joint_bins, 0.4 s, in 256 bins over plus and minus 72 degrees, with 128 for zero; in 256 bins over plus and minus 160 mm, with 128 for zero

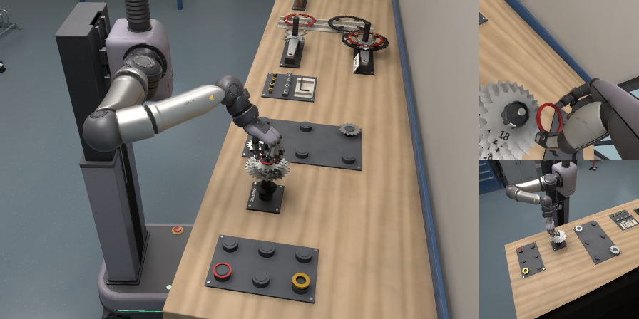R joints 72 102 118 131 -112 -74 58, 404 -348 164, 2 -1 -100, 91 -41 2, 24, tips 13 14 105, 13 64 105, 5 36 57, -8 35 51. Torso joints 777. Base. Camera 342 -1313 916, -1 79 -62, 100 1 0

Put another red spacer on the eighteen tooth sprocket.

127 125 125 131 122 127 135 29 128 128 128 128 128 128 128 128 128 128 128 128 128 128 128 128
